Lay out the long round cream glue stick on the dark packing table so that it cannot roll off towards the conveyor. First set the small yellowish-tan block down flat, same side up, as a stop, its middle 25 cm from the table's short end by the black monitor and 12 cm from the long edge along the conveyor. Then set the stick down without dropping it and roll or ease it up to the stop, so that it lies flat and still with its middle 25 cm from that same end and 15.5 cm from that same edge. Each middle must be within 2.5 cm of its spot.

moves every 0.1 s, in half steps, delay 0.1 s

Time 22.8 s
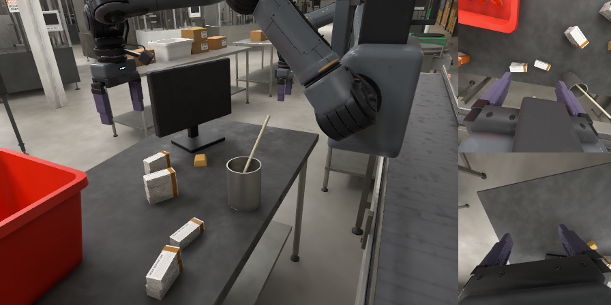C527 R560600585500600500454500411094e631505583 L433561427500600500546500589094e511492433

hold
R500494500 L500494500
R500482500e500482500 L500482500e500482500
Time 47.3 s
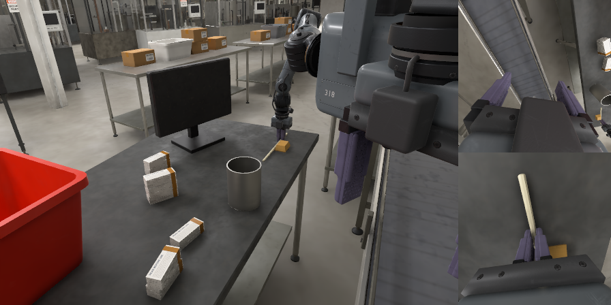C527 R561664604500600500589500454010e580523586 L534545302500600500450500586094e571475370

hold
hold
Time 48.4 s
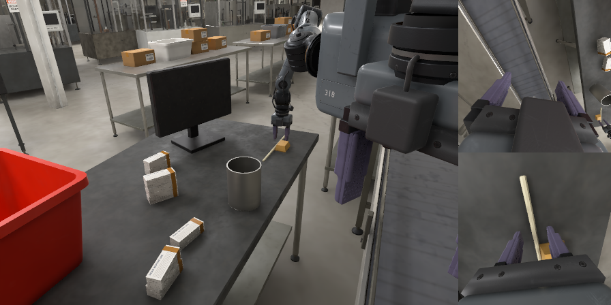C527 R561659604500600500589500454050e580519585 L534545302500600500450500586094e571475370

R498420501e439410478
R498422501e445420473
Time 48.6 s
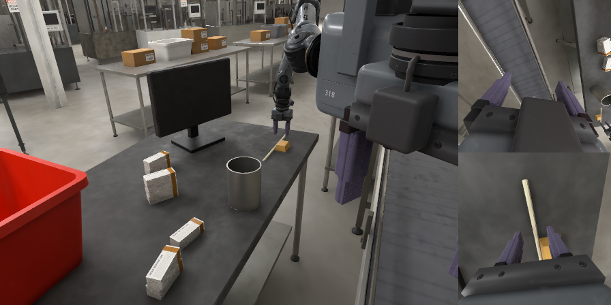C527 R562652604500600501589500454050e575510583 L534545302500600500450500586094e571475370

R499436498e459438474
R499456498e472458479
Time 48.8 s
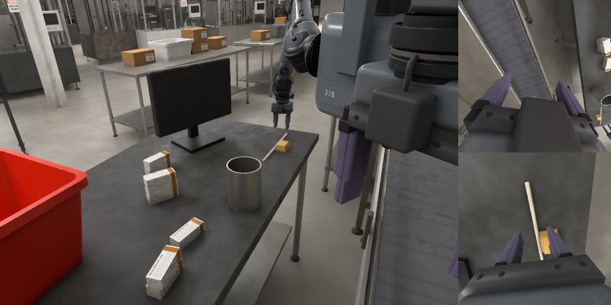C527 R561643604501600501589500454050e568501580 L534545302500600500450500586094e571475370

R500478500e485478489
R500492500
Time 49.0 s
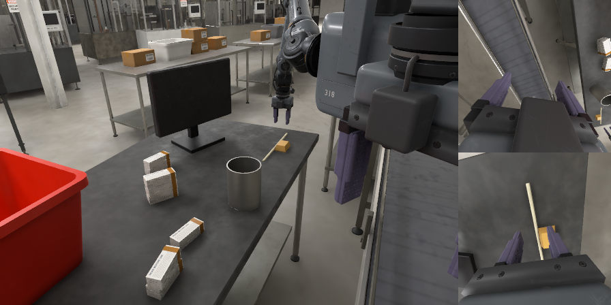C527 R561638604500600501589500454050e565496578 L534545302500600500450500586094e571475370

hold
hold
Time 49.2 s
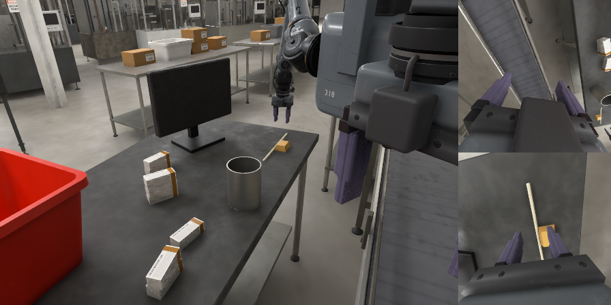C527 R561636604500600500589500454050e564495577 L534545302500600500450500587094e571475370

hold
hold
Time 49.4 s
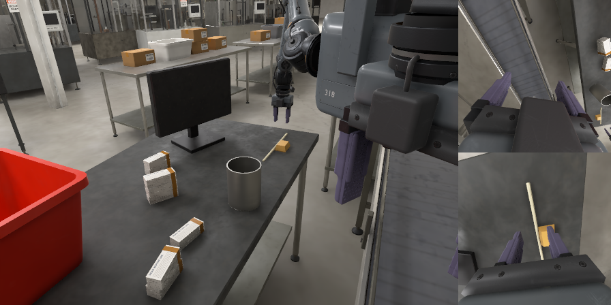C527 R561636604500600500589500454050e564495577 L534545302500600500450500586094e571475370

hold
hold
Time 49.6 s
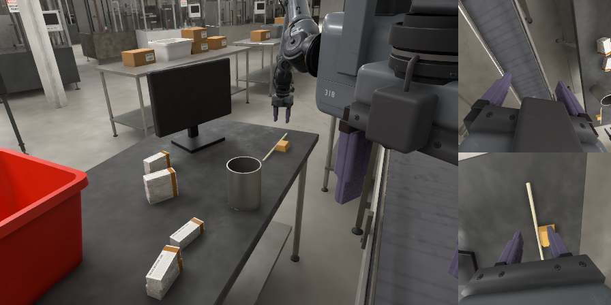C527 R561637604500600500589500454050e564495577 L534545302500600500450500586094e571475370

hold
hold
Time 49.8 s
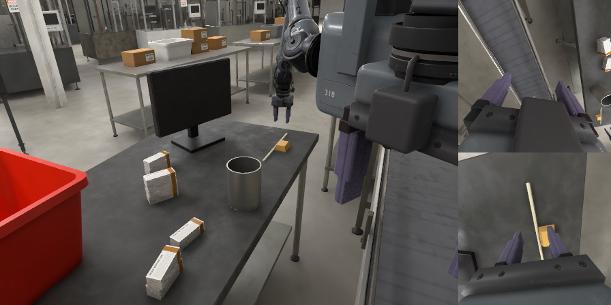C527 R561637604500600500589500454050e564495577 L534545302500600500450500586094e571475370

hold
hold
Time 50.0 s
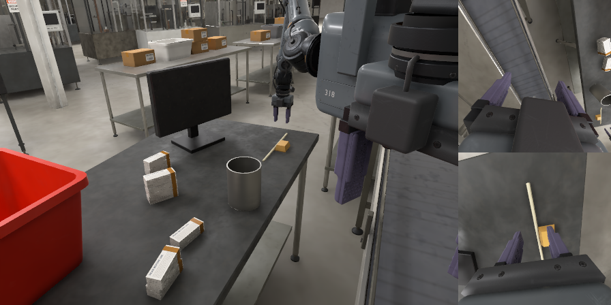C527 R561637604500600500589500454050e564495577 L534545302500600500450500586094e571475370

done
